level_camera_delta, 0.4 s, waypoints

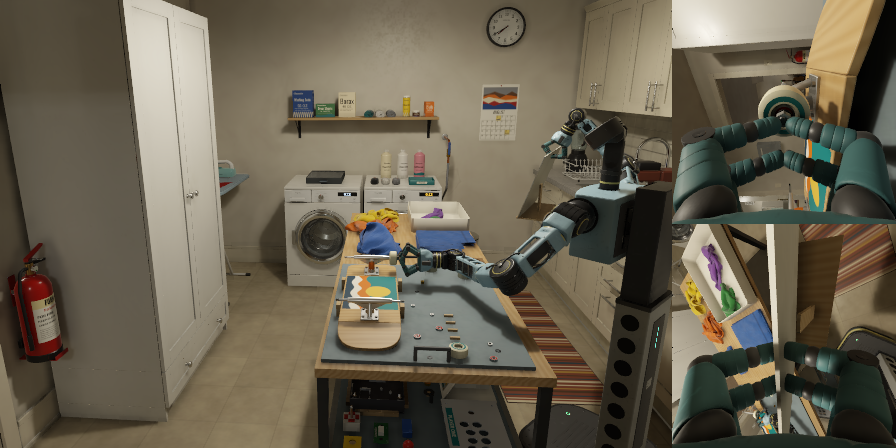R 980 327 2289, -37 90 24, 76 44 -48, 0, tips 19 -7 107, 19 5 107, -19 6 108, -19 -7 108. L 224 630 1782, -100 0 9, -1 100 -7, 3, tips 19 9 109, 19 -10 109, -19 -6 107, -19 6 107. Base. Camera 738, 0 26 96, 100 1 0

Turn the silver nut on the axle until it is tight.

R500499500500500500500t500509492i500487490m500486489r500516482 L500485511379500510497t500493495i500511492m500507495r500492494
